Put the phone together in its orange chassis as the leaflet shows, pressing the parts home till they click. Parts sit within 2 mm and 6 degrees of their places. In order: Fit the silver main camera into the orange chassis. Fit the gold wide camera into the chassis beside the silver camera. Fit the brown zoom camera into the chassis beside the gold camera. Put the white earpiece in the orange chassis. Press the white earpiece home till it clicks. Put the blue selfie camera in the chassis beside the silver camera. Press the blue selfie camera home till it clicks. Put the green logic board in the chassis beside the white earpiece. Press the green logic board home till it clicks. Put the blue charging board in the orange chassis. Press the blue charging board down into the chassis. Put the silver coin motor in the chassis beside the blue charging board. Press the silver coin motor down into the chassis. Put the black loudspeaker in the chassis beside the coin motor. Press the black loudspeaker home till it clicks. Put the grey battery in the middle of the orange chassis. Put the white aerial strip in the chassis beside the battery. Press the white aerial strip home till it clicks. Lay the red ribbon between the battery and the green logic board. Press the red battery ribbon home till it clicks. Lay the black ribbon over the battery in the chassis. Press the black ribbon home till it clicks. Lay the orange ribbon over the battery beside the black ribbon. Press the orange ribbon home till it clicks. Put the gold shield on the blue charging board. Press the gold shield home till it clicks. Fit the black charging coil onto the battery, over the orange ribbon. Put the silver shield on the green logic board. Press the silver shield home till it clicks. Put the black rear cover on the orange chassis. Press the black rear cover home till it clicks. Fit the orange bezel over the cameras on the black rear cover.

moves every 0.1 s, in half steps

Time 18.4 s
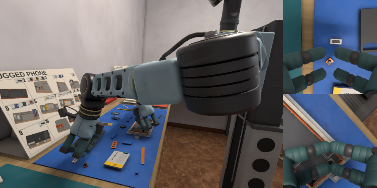C512 R512573415521597513553500415000t519494609i519506609m481506608r481494608e528510478 L458569355474596506519499598010t519513609i519487609m481487609r481513609e526500301

Ri500508500m500508501r500492501
hold
R502498502
hold
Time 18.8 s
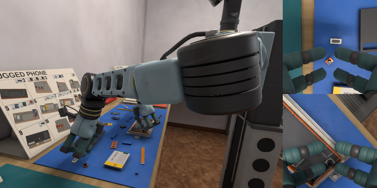C512 R512572415522597513553500415013t519486609i519514609m481514609r481486609e528510477 L458569355473596506519499598010t519513609i519487609m481487609r481513609e526500301

hold
hold
R512498500t500505500i500495500m500495500r500505500
R523498498
R531498496t500505500i500495500m500495500r500505500
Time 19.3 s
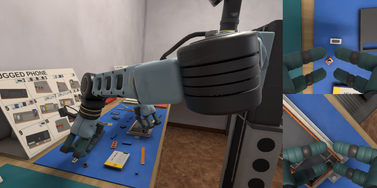C512 R514571414522597513553500415005t519490609i519511609m481511609r481489609e528510478 L458569356473596506519499598010t519513609i519487609m481487609r481513609e526500301

R533500496t500505500i500495500m500495500r500505500
R527508499t500505500i500495500m500495500r500505500
R516514501t500505500i500495500m500495500r500505500
R508514502t500501499i500497498m500497498r500503498
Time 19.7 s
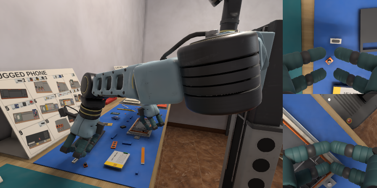C512 R517573414521597513553500415000t519494610i519507610m481507610r481494610e529511478 L458569356473596506519499598010t519513609i519487609m481487609r481513609e526500301

Rt500503497i500494496m500494496r500506496
R500504500t500505496i500492494m500492494r500508494
R498500502t500505497
R494500501m500493495r500507495
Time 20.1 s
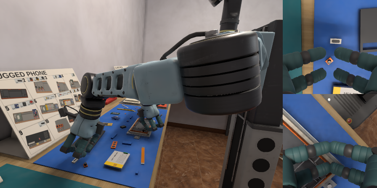C512 R517573414522597513553500415000t519495609i519506609m481506609r481495609e529511478 L458569356473596506519499598010t519513609i519487609m481487609r481513609e526500301

R493500503
R491500502
R489500502
R489498502
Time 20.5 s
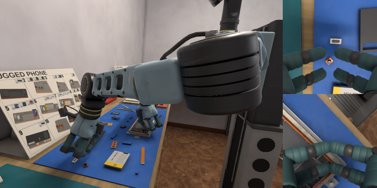C512 R515574414522597513553500415000t519495609i519506609m481506609r481495609e529511478 L458569356473596506519499598010t519513609i519487609m481487609r481513609e526500301

R492498500
R492498500
R492500500
R492500500
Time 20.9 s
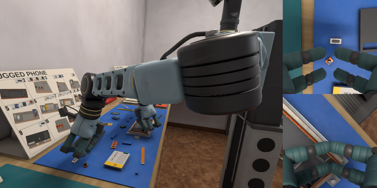C512 R513573414522597513553500415000t519495609i519506609m481506609r481495609e528511477 L458569356473596506519499598010t519513609i519487609m481487609r481513609e526500301

R492500500
R492500500
R494502501
R496506501
